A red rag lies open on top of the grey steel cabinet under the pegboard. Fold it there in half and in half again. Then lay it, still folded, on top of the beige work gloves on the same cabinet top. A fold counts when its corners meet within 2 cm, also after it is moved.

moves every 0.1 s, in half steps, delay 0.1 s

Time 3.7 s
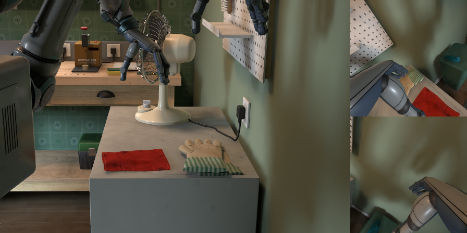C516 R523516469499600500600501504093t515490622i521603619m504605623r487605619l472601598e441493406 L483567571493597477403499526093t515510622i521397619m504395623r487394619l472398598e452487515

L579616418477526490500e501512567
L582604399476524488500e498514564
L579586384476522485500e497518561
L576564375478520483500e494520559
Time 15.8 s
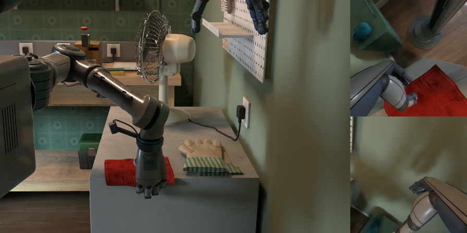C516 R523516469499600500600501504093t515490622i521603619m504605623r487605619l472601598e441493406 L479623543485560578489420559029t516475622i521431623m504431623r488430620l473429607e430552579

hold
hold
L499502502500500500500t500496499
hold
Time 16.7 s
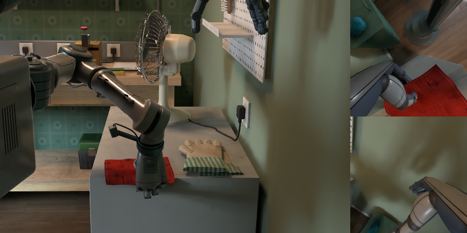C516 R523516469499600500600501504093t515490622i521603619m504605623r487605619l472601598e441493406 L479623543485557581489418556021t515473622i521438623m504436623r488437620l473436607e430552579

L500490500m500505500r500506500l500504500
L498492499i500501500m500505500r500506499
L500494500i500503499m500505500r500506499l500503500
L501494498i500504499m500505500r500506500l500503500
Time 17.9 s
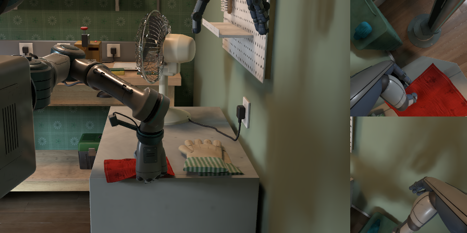C516 R523516469499600500600501504093t515490622i521603619m504605623r487605619l472601598e441493406 L479616544486565575488424564010t515474622i521446621m504452623r487452619l473449606e420552579

L496462523468500494500i500505499
L495468527466500494500t501490499i500502500m500503499
L495474530466500494500t500491500i500501500m500501500
L494478532467498495500t500490500m500501500
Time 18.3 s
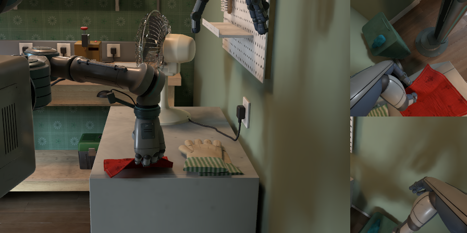C516 R523516469499600500600501504093t515490622i521603619m504605623r487605619l472601598e441493406 L478608548490582556485443581003t515469622i521451619m504453623r487452619l473450606e404555578

L492482533467498495500t499493500
L494486534466500494500t500493500
L494492534467500492500t500493500
L493496536467500492500t500492499
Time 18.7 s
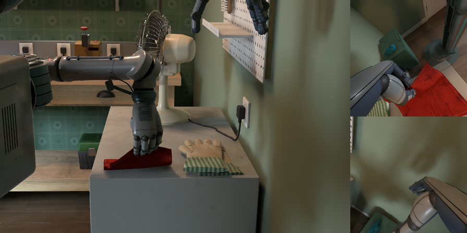C516 R523516469499600500600501504093t515490622i521603619m504605623r487605619l472601598e441493406 L476605554494594533482467592000t515463623i521450620m504452624r488452619l473450606e394559574

L494500534468500494500t500492499i500502499
L494502534467500495500t501492497i499504499m500503498
L494502534467500495500t502487494i499507497m501505497
L494504534468500494500t502482491i499510496m501507496e498518496
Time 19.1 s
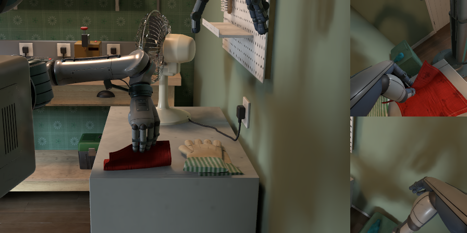C516 R523516469499600500600501504093t515490622i521603619m504605623r487605619l472601598e441493406 L475605561499600508481492598000t515461623i521449620m504450624r488452619l473450606e391562572

L494506529474500496500
L496506520481500497500
L498504511490500499500
L500500503497500500500
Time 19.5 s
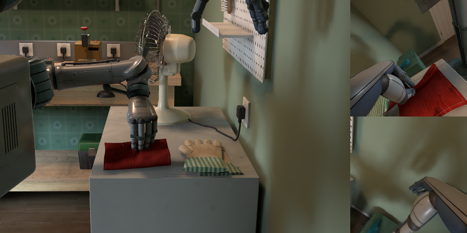C516 R523516469499600500600501504093t515490622i521603619m504605623r487605619l472601598e441493406 L474606566502599490481510598000t515461623i523450620m504451624r488452619l473450606e391564572

hold
L500500500
hold
hold
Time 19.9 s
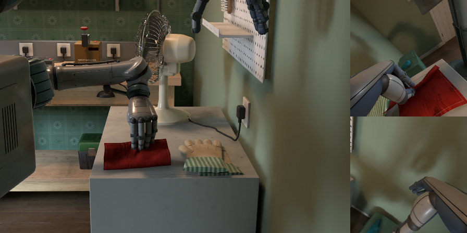C516 R523516469499600500600501504093t515490622i521603619m504605623r487605619l472601598e441493406 L474606566502599490481510598000t515461623i523450620m504451624r488452619l473450606e392564572

hold
hold
L500502503491500498500
L501506508481500497500
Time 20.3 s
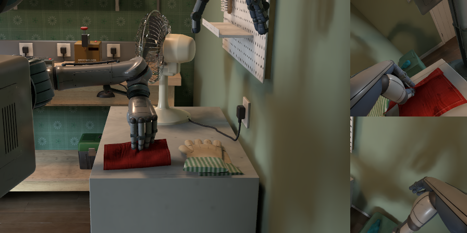C516 R523516469499600500600501504093t515490622i521603619m504605623r487605619l472601598e441493406 L474606566502599489481511598000t515461623i523450620m504451624r488452619l473450606e392564572

L500514521473500495500
L501522533468500494500
L504530541467500492500
L502534544468500494500
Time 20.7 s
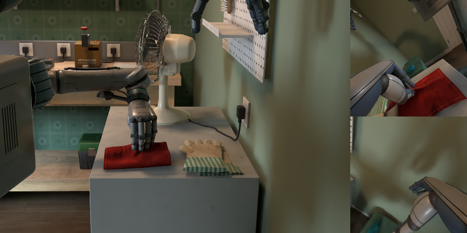C516 R523516469499600500600501504093t515490622i521603619m504605623r487605619l472601598e441493406 L475610570506595468482532593000t515461623i523450620m504451624r488452619l473450606e396566574

L499530538477500496500
L497524531487500497500
L497514516494500498500
L499504504
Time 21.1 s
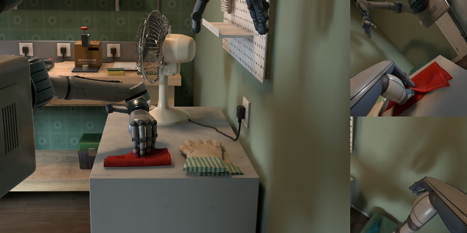C516 R523516469499600500600501504093t515490622i521603619m504605623r487605619l472601598e441493406 L474616578509588454483547587000t515461623i523450620m504451624r488452619l473450606e402566576

hold
hold
Ll501502500
L499498502t502485494i498506498m500503498r500498501l500500501
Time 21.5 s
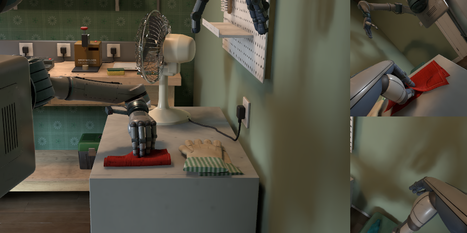C516 R523516469499600500600501504093t515490622i521603619m504605623r487605619l472601598e441493406 L474616578509588454483547587000t515461623i523450620m504451624r488452619l473450606e402566576

L499496504t501497497i499496501m500493500r500491501l498490502
L499494504t500510499i500487503m500486500r499484501l498483502
L499492507t501514500i499484503m500484500r500483500l500481501
L497486516506500502500t500514501i499486502r501490499
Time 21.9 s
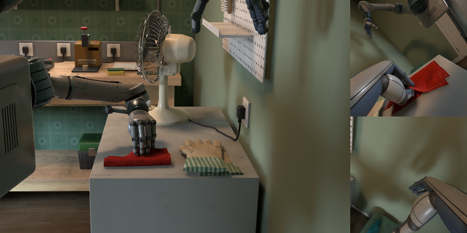C516 R523516469499600500600501504093t515490622i521603619m504605623r487605619l472601598e441493406 L474615578509588454483547587007t515464621i522442622m504442624r487441621l471438608e402566576

L496480523516500503500t500507500i499492500m500492499r501493499
L494470519524498505500t500502500r500496499l500497500
L491464511527494505500l500499500
L490464502526488507500
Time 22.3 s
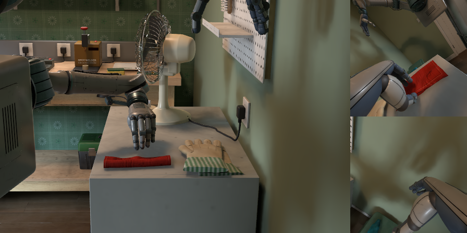C516 R523516469499600500600501504093t515490622i521603619m504605623r487605619l472601598e441493406 L473610583507594466481534592028t515474622i521431623m504431623r488431619l472429608e399563575

L490468494523480507500
L492474488519474506500e452508479
L492480485515470505500e456516478
L493486481510468504500e453510475
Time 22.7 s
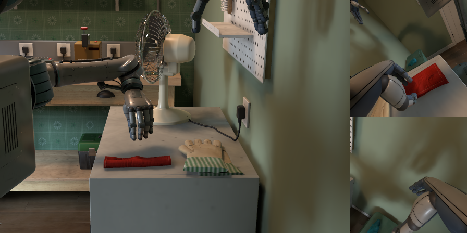C516 R523516469499600500600501504093t515490622i521603619m504605623r487605619l472601598e441493406 L471603582506598484465518592028t515474622i521431623m504431623r487431619l472429608e389564571

L494490479506470502500e456506475
L496492480503474503500e466508478
L496496483502480501500
L498498490500490500500
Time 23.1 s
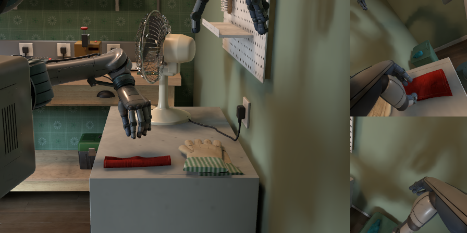C516 R523516469499600500600501504093t515490622i521603619m504605623r487605619l472601598e441494406 L470601578507599490445512583028t515474622i521431623m504431623r487431619l472429608e381565566

hold
hold
hold
L501506490503492503500
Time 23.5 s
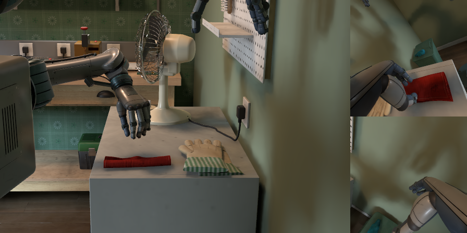C516 R523516469499600500600501504093t515490622i521603619m504605623r487605619l472601598e441493406 L470601577507599490443512581028t515474622i521431623m504431623r487431619l472429608e381565566

L501514477506486505500
L501522472508486507500e476496485
L502528470509486508500e478436494
Re502498501 L502532473508486507500e483384498
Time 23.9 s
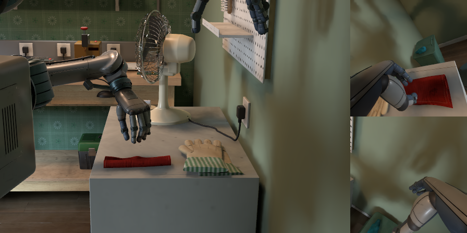C516 R523516469499600500600501504093t515490622i521603619m504605623r487605619l472601598e441493406 L470605573504600495436506576028t515474622i521431623m504431623r487431619l472429608e376560564

L501544480506490505500e496416502
L501554490504494501500e500476500
L501548496e502508501
L500538500e502516504
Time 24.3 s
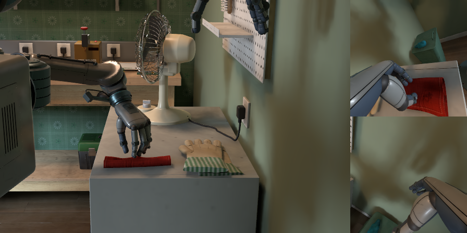C516 R523516468499600500600501504093t515490622i521603619m504605623r487605619l472601598e441494406 L470615569501600500430501572028t515474622i521431623m504431623r487431619l472429608e376550564

L500522503500508500500
L500508500500518500500
L500504500500526500500
L502504501500534500500
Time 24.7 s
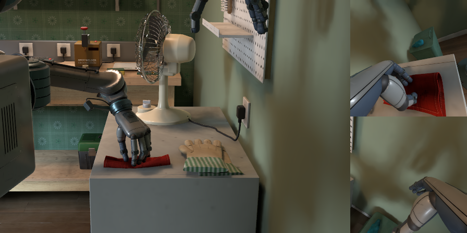C516 R523516468499600500600501504093t515490622i521603619m504605623r487605619l472601598e441493406 L470618569501600500437501577028t515474622i521431623m504431623r487431619l472429608e379552566

L502504504500538500500
L502504504499538502500
L502504501499536502500
L502504501500538500500t498502500
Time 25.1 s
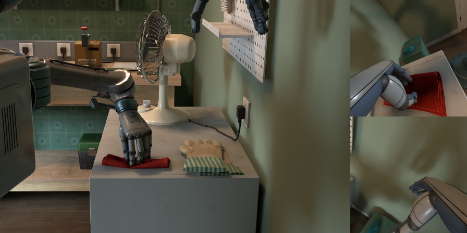C516 R523516469499600500600501504093t515490622i521603619m504605623r487605619l472601598e441493406 L470618570500600499460501591027t516472622i521431623m504431622r487431619l472429608e385552570

L502504501500540500500t498503501
L503504500499538502500m500500501
L503504500499538502500t499499500i500499500r500504500l500504500
L504504501500538500500t500493499i500502500m500501500
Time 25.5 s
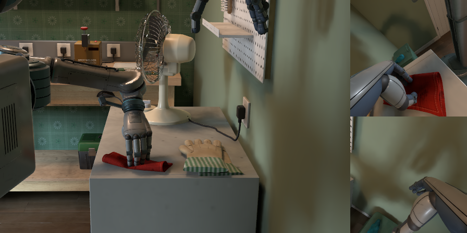C516 R523516469499600500600501504093t515490622i521603619m504605623r487605619l472601598e441493406 L470618569500600499487501599027t516473622i521431623m504431623r487431619l473429608e392552574

L506504500500538500500t500488497i500504500m500503499
L504504498500538500500t500491498r500502500
L504502498500538500500t500497499r500502500l500502500
L504502498502538501500t499501501i500501500r500503500l500503500
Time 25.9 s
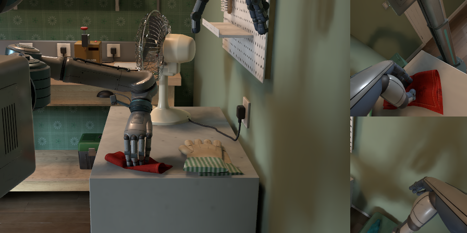C516 R523516469499600500600501504093t515490622i521603619m504605623r487605619l472601598e441493406 L471618569501600499515501599015t516464620i521433623m504434622r487435619l473433608e400551576

L505502497502538501500t499503501
L505502497502538501500t499503501i500499500
L505502497499538502500m500500501r500501500l500501500
L505502497499538502500t500502501
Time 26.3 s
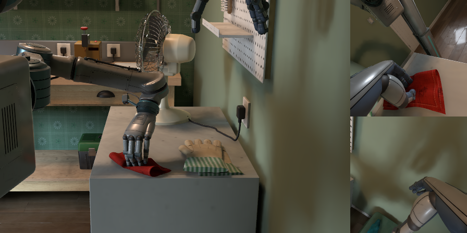C516 R523516469499600500600501504093t515490622i521603619m504605623r487605619l472601598e441493406 L472618568500600499542501591017t515466621i521434623m504435622r488438619l473436608e407551578

L507502495500536500500t500502501m500499501
L505504494500538500500
L505504494502538501500
L508504494502536501500
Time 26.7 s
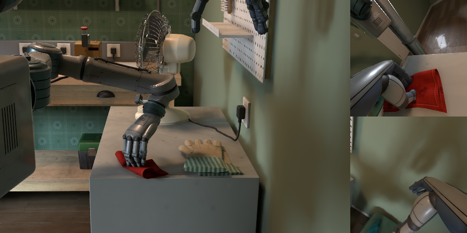C516 R523516469499600500600501504093t515490622i521603619m504605623r487605619l472601598e441493406 L473618567500600499565501576018t516467621i521433623m504436622r488438619l473436608e413551579

L507504495500530500500
L504504495500524500500t499502501
L503504497500514500500
hold
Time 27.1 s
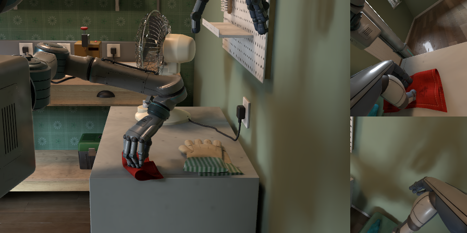C516 R523516469499600500600501504093t515490622i521603619m504605623r487605619l472601598e441493406 L474618566500600499579501561018t516467621i521433623m504436622r488438619l473436608e416551579

hold
hold
hold
L501504498499506502500
L501504498499514502500
